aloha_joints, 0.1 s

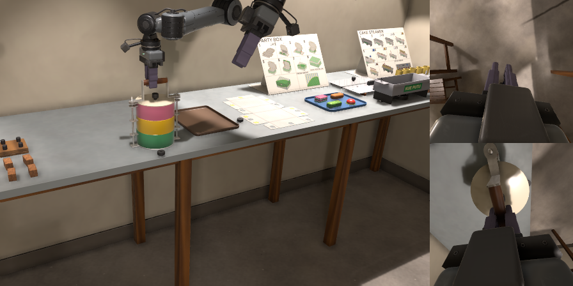R joints -20 4 -6 110 65 -92 134, 278 -299 1030, 0 0 -100, 22 98 0, 19. L joints 73 64 -97 136 -62 -52 115, 411 246 1239, 56 0 -83, -47 -83 -32, 14. Torso joints 751. Base. Camera 1141 924 1469, -64 -66 -41, -73 68 4
[1.274, 1.118, -1.685, 2.374, -1.079, -0.909, 2.006, 0.15, -0.342, 0.066, -0.105, 1.927, 1.141, -1.598, 2.342, 0.20, 0.751, 0.000, 0.000, 0.000]

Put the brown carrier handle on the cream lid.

[1.274, 1.118, -1.685, 2.374, -1.078, -0.908, 2.006, 0.15, -0.343, 0.053, -0.093, 1.923, 1.138, -1.588, 2.330, 0.00, 0.751, 0.000, 0.000, 0.000]
